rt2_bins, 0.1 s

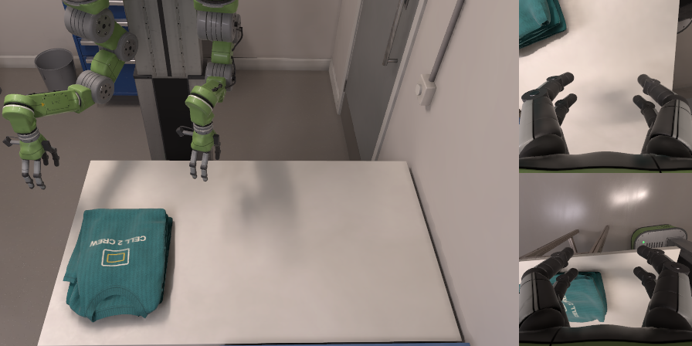R 399 -362 165, 10 1 -99, -99 12 -10, 92, tips 18 -54 147, 18 54 147, -18 53 147, -18 -54 147. L 374 158 176, 10 0 -99, -94 32 -10, 92, tips 18 54 147, 18 -54 147, -18 -54 147, -18 54 147. Base. Camera 1429 271 1336, -66 4 -75, 3 100 3

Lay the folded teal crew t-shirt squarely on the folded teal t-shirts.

1 128 128 128 128 128 128 69 128 128 128 128 128 128 128 128 128 128 128 128 128 128 128 128 128 128 68 128 128 128 128 128 128 128 128 128 128 128 128 128 128 128
